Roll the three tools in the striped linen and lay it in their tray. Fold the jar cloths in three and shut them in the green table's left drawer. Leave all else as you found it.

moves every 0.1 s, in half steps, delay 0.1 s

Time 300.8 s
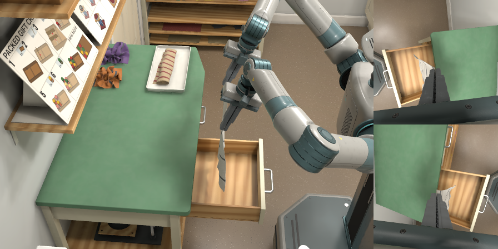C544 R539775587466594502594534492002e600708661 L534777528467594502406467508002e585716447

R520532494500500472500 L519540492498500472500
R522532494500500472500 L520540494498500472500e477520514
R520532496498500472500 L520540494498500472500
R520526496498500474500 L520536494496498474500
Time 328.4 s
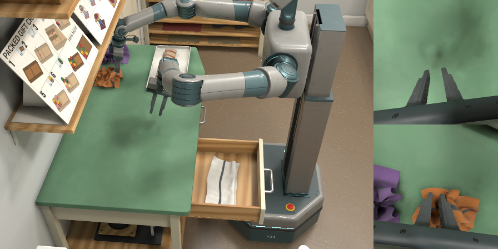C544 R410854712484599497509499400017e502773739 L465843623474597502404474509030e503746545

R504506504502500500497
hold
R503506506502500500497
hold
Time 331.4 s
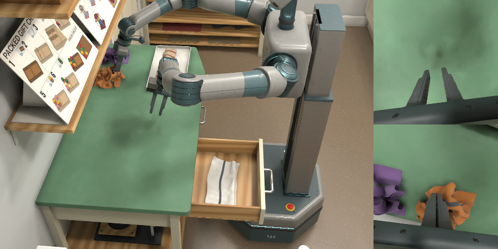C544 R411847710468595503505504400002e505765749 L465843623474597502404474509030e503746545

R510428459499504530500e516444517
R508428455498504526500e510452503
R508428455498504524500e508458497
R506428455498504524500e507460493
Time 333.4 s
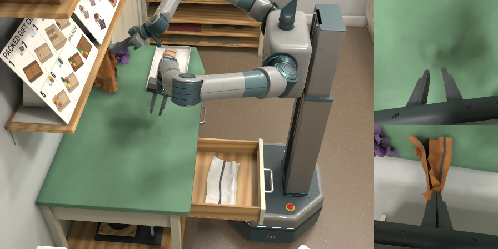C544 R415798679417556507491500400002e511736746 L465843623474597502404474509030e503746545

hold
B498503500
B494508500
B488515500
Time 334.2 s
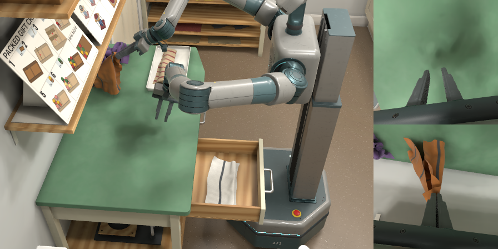C544 R423798667417556507492500400002e518736736 L473842611474597502404474509030e510746535

B465543501
B462547501
B459550501
B457552501
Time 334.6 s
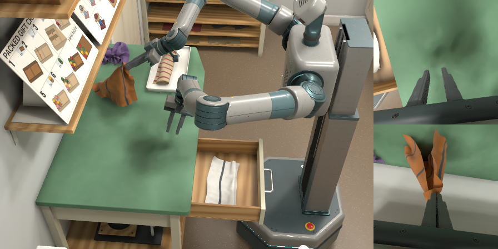C544 R437798646417556507492500400002e531736716 L487843590474597502404474508030e524746515

B457554501
B457554501
B456553501
B457552501
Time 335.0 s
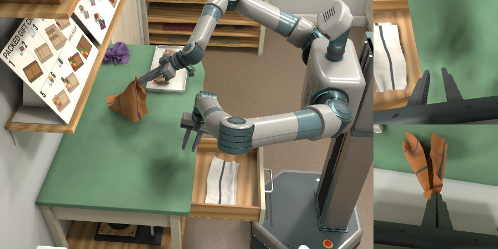C544 R454798620417556506492500400002e547736690 L504843564474597502404474508030e541746490

R504496504 B459551501
B462548501
B464544501
B468539501
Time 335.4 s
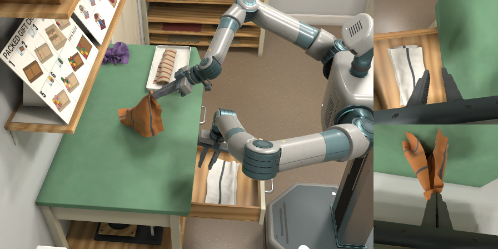C544 R470798596417556506492500400002e563736666 L520843540474597502404474508030e557746465

B472534501
B477528501
B482523501
B487516500
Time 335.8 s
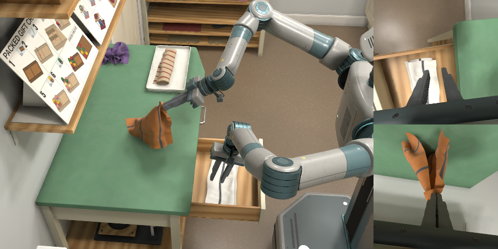C544 R480798580417556506493500400002e574736650 L531843524474597502404474507030e568746449

B492510500
hold
hold
hold
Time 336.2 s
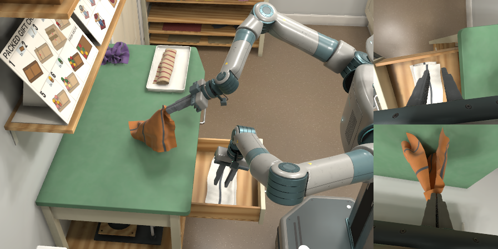C544 R482798576417556506493500400002e578736644 L533843521474597502404474507030e572746444

hold
hold
hold
hold
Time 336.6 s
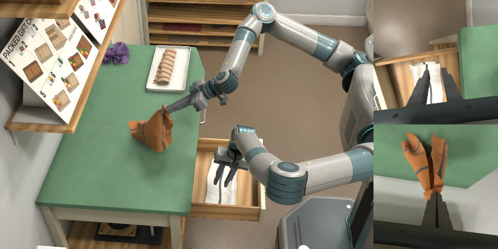C544 R482798577417556506493500400002e578736644 L533843521474597502404474507030e572746444

hold
hold
hold
hold
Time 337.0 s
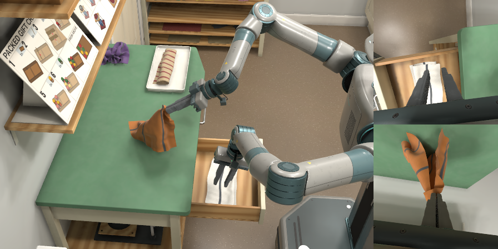C544 R482798577417556506493500400002e578736644 L533843521474597502404474507030e572746444

hold
hold
hold
hold
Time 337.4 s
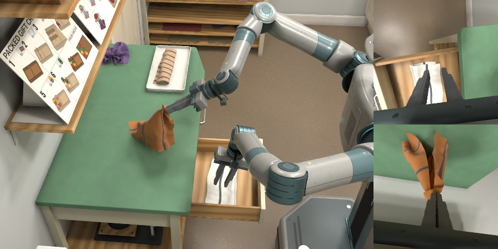C544 R482798577417556506493500400002e578736644 L533843521474597502404474507030e572746444

hold
hold
hold
hold
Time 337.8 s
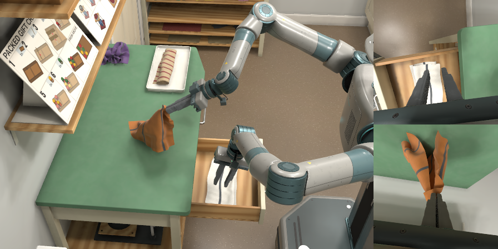C544 R482798577417556506493500400002e578736644 L533843521474597502404474507030e572746444

hold
hold
hold
hold
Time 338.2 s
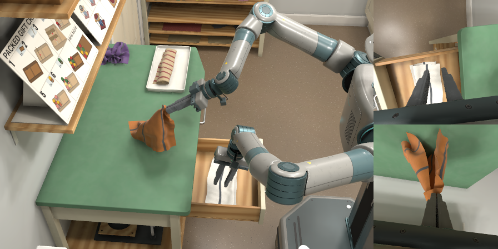C544 R482798577417556506493500400002e578736644 L533843521474597502404474507030e572746444

hold
hold
hold
hold
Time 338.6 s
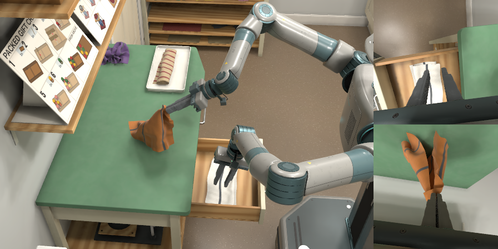C544 R482798577417556506493500400002e578736644 L533843521474597502404474507030e572746444

hold
hold
hold
hold
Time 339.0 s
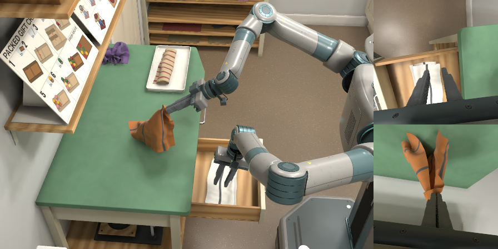C544 R482798577417556506493500400002e578736644 L533843521474597502404474507030e572746444

hold
hold
hold
hold
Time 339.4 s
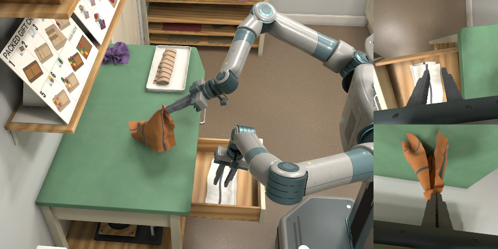C544 R482798577417556506493500400002e578736644 L533843521474597502404474507030e572746444

hold
hold
hold
hold
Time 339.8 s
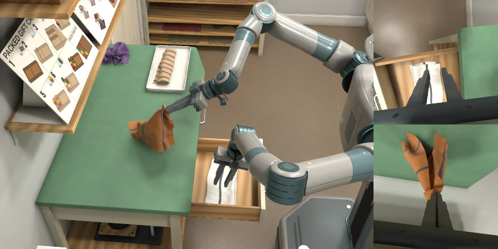C544 R482798577417556506493500400002e578736644 L533843521474597502404474507030e572746444

R506490504496502498500 L502492506502498502503
R508484505494506496500 L503486510504494506500
R511472507488512495500 L503478516507490509500
R515466509483516491500 L506472522507486513500
R517454513479520490500 L506464528509482517500
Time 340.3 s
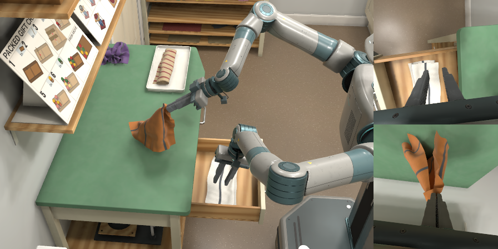C544 R483796577419558506489496401002e578735645 L533841522471596503404471504033e572746443

R519448517475522488500 L505458534514478519500
R521444516473524486500e513478507 L505454536516476521500
R523444514473524486500e514474505 L505454536516476521500
R523442512473524486500 L505454534514476521500
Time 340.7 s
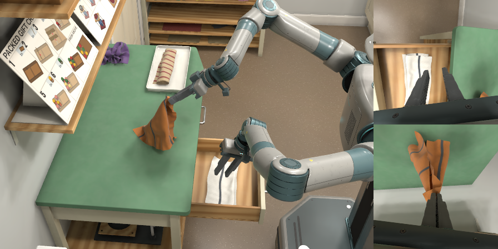C544 R486788580424565508475483405002e580731647 L534834527460592506409461489033e572743445

R523444514473526486500 L505454534514476521500
R521444514473526486500 L505452534514476521500
R523444514473526486500 L505452534516476521500e491482535
R523446512473526486500 L505454534516478521500
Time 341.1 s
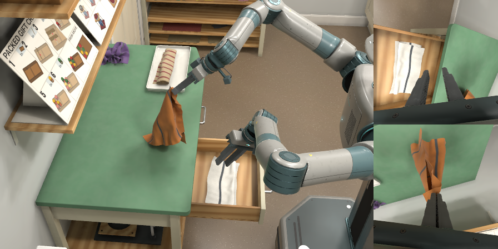C544 R490777582431572508459470414002e583727648 L534826533448585506417451472033e571741449

R521448512473528486500 L505458536518480519500
R519454513475528488500 L503462538521482516500
R517460513477530490500 L501466540527484514500
R517468513481532489500e503484484 L499470542531486510500
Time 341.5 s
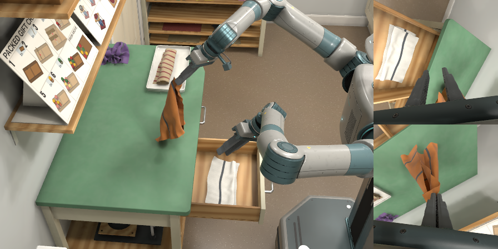C544 R493768584439579506442461429002e585724648 L535818540437577508429446455033e569738455

R517472511483534489500e502484480 L497472542531490510500
R517474511483534489500e500486478 L497474542533492509500
R515474511481534489500e498490480 L499476540533492509500
R515474511481534489500 L499476540535492507500
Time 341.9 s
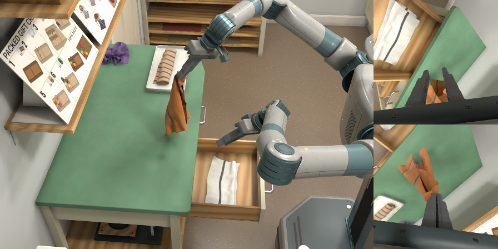C544 R496763586446584508427458447002e586721646 L534813547431571517436452440033e568741456

R515474511483534489500 L497474540533492507500
R515476511483534489500 L497474540533492507500
R515476511483534489500 L497474540533492509500e489532507
R515476511481534489500 L497474540535492509500e489534509
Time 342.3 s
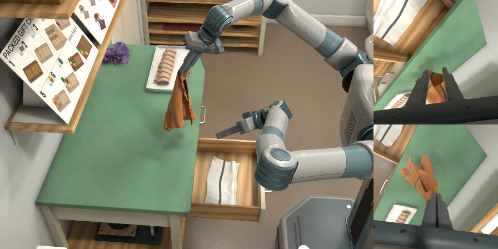C544 R498759588454588509415458469002e586719643 L533809555427563527441463428033e566746456

R517474509481534489500 L497474540535492509500
R517474509481534489500 L499474540533492507500
R517474509483534489500 L499474540533492509500
R515474509483534489500 L497474538533490509500
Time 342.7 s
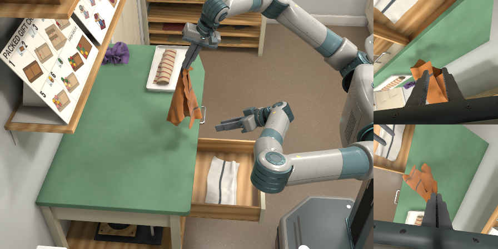C544 R501755590462592507408462493002e586717641 L532805562423553535447477418033e564752458

R515474509483534489500 L497474538533490509500
R515476509485530491500 L499474534531492508500e488534523
R513480507487526493500 L498478530527494506500
R510484505490520495500 L500482522521496506500
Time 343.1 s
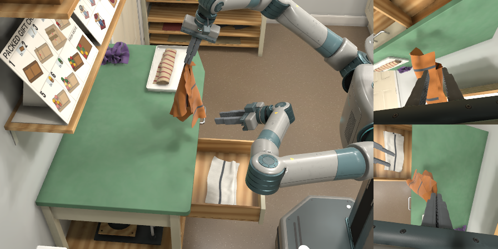C544 R503750591469595504406469517002e586716638 L532800569418541540453491412033e561759463

R508488503492514495500 L501488516514498505500
L501492510508498503500
R504496502
hold
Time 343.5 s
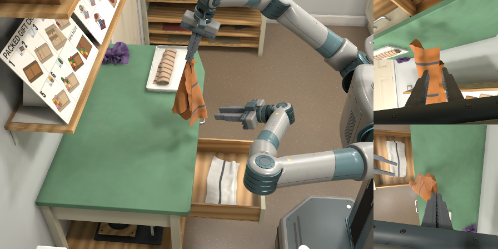C544 R504748592473596502408473527002e586716637 L531798572416535542455499411033e560763465

hold
hold
hold
hold
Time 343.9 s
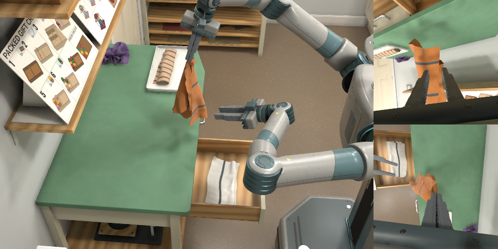C544 R504748592473596502408473528002e586716637 L531798572416534542455500410033e560763466

hold
hold
hold
hold
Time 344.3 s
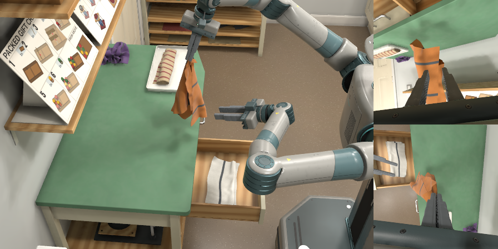C544 R504748592473596502408473528002e586716637 L531798572416534542455500410033e560763466

hold
hold
hold
hold
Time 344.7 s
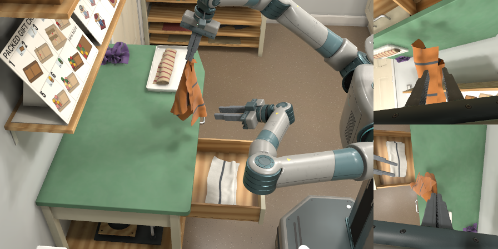C544 R504748592473596502408473528002e586716637 L531798572416534542455500410033e560763466

hold
hold
hold
hold
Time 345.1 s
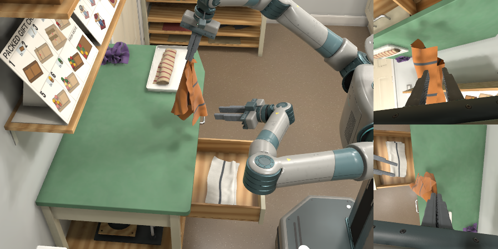C544 R504748592473596502408473528002e586716637 L531798572416534542455500410033e560763466

hold
hold
hold
hold
